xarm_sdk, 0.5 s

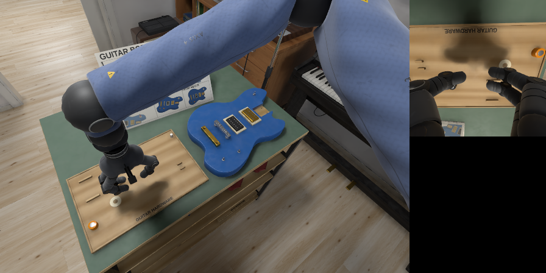R 662 135 73, 0 -1 -100, -8 100 -1, 41, tips 0 -34 160, 15 29 160, -15 29 160. Base. Camera 328 86 699, 51 -30 -81, -44 -90 5
arm.set_servo_cartesian([661.9, 134.8, 73.4, -179.5, -0.2, -175.7])
arm.set_gripper_position(228)
arm.move_thumb(0.0, -34.4, 160.2)
arm.move_index(15.2, 29.4, 160.2)
arm.move_middle(-15.2, 28.6, 160.0)
base.move(0.0, 0.0, 0.0)

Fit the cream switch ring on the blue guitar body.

arm.set_servo_cartesian([647.4, 209.3, 55.8, -179.8, 0.0, -175.6])
arm.set_gripper_position(187)
arm.move_thumb(0.0, -28.1, 158.3)
arm.move_index(15.2, 27.0, 159.7)
arm.move_middle(-15.2, 27.2, 159.9)
